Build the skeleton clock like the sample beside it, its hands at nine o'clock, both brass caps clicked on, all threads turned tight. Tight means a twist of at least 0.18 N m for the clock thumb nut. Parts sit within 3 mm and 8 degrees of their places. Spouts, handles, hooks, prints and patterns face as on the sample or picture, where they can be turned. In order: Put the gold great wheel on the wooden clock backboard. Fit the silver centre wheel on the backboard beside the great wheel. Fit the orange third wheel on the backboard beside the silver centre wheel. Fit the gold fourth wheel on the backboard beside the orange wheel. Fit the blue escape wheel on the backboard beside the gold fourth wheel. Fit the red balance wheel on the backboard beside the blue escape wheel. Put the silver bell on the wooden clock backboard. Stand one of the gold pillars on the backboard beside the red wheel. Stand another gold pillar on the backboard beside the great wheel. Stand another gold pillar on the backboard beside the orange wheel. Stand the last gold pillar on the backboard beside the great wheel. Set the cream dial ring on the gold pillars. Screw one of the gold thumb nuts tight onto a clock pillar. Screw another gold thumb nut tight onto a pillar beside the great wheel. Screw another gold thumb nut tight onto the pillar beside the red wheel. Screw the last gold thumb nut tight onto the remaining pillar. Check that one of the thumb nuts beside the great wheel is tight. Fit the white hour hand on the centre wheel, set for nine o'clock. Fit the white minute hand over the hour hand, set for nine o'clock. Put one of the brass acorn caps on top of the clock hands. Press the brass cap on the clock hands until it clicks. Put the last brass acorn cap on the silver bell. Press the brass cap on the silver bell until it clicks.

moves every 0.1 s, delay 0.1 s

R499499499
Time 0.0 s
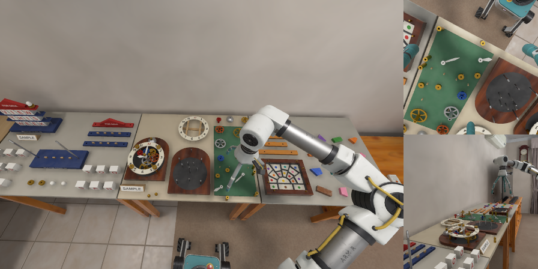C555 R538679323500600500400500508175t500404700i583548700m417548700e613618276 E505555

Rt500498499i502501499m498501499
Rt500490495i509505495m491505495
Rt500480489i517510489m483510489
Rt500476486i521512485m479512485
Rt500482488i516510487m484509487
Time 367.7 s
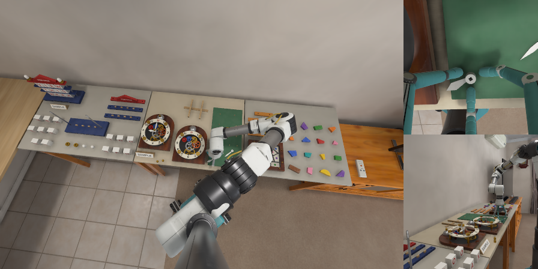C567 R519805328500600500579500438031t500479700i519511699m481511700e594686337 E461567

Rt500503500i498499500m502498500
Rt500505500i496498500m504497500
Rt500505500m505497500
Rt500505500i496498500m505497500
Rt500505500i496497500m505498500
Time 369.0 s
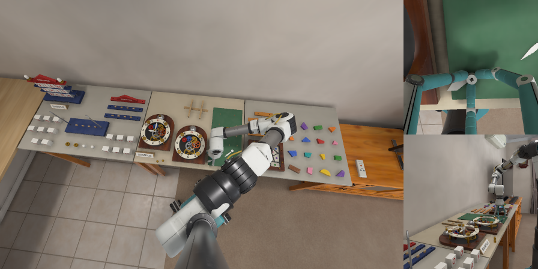C567 R519805328500600500579500438013t500489700i512507699m489507699e594686337 E461567

hold
R500491498t500506498i492495497m508495497
R499482499500502499500m509495497
R495467502501505500500
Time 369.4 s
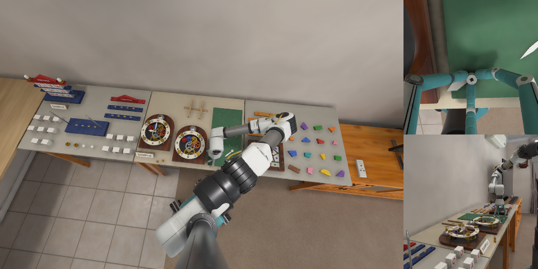C567 R519803328500600500579500438013t500489699i512507699m489507699e594686337 E461567

R488457504500508500500
R478451510500511500500i491495497
R468453515500514500500
R458459522500516500500
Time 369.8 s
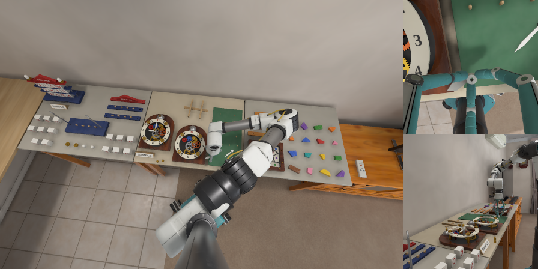C567 R512787332500600500570500428013t500489699i512507699m489507699e594681340 E461567

R452467525500516500500
R448474528500516500500e465533514
R446479528500516500500e459534515
R445485529500515500500
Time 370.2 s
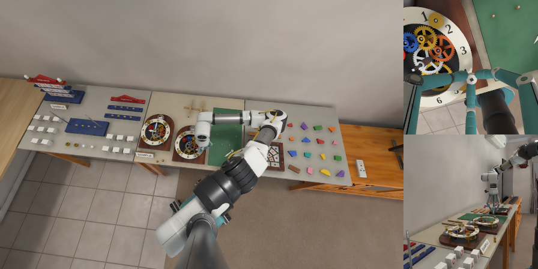C567 R494776342500600500554500416013t500489699i512507699m489506699e582693345 E461567

R447492527500514500500
R459504521500511500500
R473513513501508500500
R487514506501505500500
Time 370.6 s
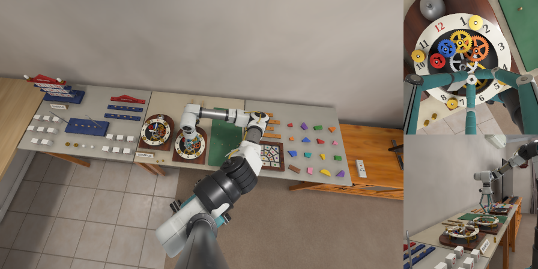C567 R480776349500600499542499409013t500489699i512507699m489506699e570702348 E461567

R494508502
R498503500
hold
hold
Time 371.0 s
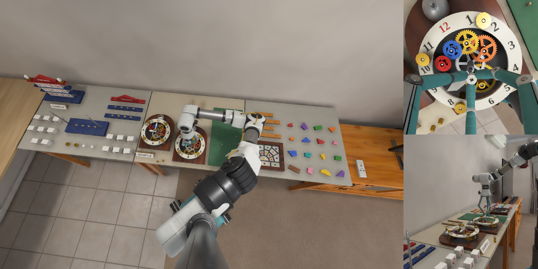C567 R478779351500600499539499408013t500489699i512507699m489506699e566705348 E461567

hold
R500499500501500500500
R499500501
R499502500
R499503499
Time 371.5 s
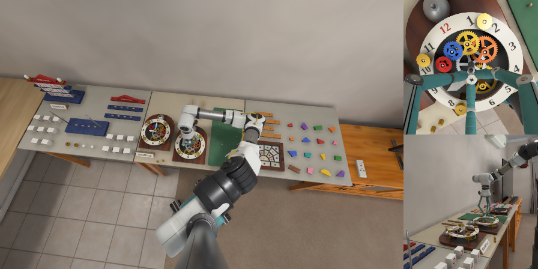C567 R477780352500600500539500408013t500489699i512507699m489506699e566705348 E461567

R500503498
R500503498
R500504499
R500504499
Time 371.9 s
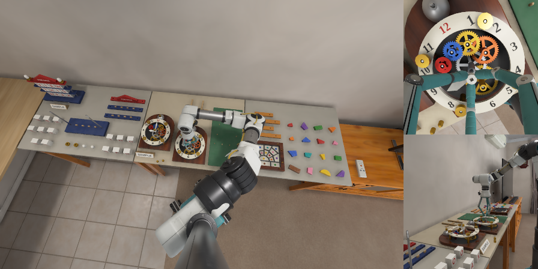C567 R477781351500600500539500408013t500489699i512507699m489506699e566706347 E461567

R500503499
hold
hold
R500503499t500508498i489493496m511494496
R500506499t500514495i481489492m518490492
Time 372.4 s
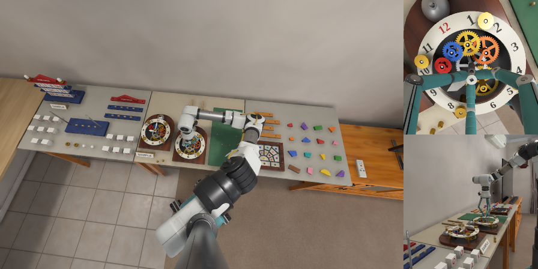C567 R477782352500600500539500408012t500489699i512507699m489507699e566706347 E461567

R500510498t500518493i476486489m524486489
R500512498
R500513498
R500513498
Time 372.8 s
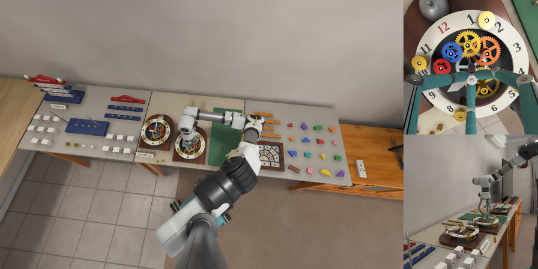C567 R477785352500600500539500408011t500490698i512507699m490507699e566707347 E461567

R500512498i476485489
R500510498
hold
hold
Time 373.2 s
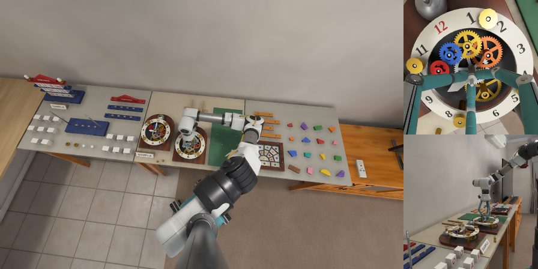C567 R477789352500600500539500408011t500490698i512507699m490506699e565708346 E461567

hold
R500499499t500508497i488493495m512493495
R500495499t500501500i500500501m500500501
R500485499t500499500i501500500m499500500
R503476498500499500500t500499500i501501500m499501500
